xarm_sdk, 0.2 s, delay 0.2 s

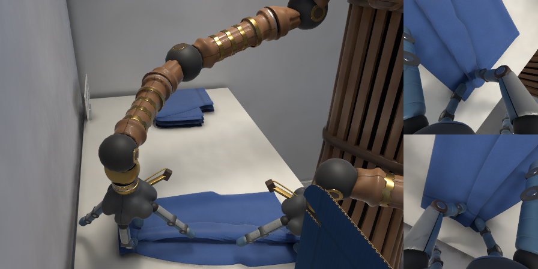R 811 -199 37, -16 -14 -98, 76 61 -22, 36, tips 0 -28 179, 145 0 159, 0 28 179, -141 0 162. L 523 88 41, -20 -35 -91, -45 -80 41, 36, tips 0 28 179, 146 0 158, 0 -28 179, -146 0 157. Base. Camera 1194 454 740, -60 -64 -49, -73 68 1
right.set_servo_cartesian([810.6, -199.3, 37.3, -167.5, 0.3, 128.9])
right.set_gripper_position(158)
right.move_thumb(0.0, -27.7, 179.1)
right.move_index(144.7, 0.0, 158.9)
right.move_middle(0.0, 28.2, 179.0)
right.move_ring(-141.4, 0.0, 161.6)
left.set_servo_cartesian([523.5, 88.4, 40.8, 156.0, 0.1, -29.3])
left.set_gripper_position(158)
left.move_thumb(0.0, 27.6, 178.8)
left.move_index(146.0, 0.0, 157.7)
left.move_middle(-0.1, -28.3, 178.5)
left.move_ring(-146.4, 0.0, 157.3)
base.move(0.0, 0.0, 0.0)

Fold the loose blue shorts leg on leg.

right.set_servo_cartesian([812.3, -194.7, 37.8, -168.8, 0.0, 128.8])
right.set_gripper_position(157)
right.move_thumb(0.0, -27.6, 179.2)
right.move_index(146.2, 0.0, 157.7)
right.move_middle(0.0, 28.0, 179.0)
right.move_ring(-143.8, 0.0, 159.2)
left.set_servo_cartesian([525.8, 92.2, 41.0, 157.6, 0.3, -29.3])
left.set_gripper_position(157)
left.move_thumb(0.0, 27.5, 178.8)
left.move_index(145.4, 0.0, 157.6)
left.move_middle(-0.2, -27.8, 178.2)
left.move_ring(-145.8, 0.0, 157.0)
base.move(0.0, -0.1, 0.0)
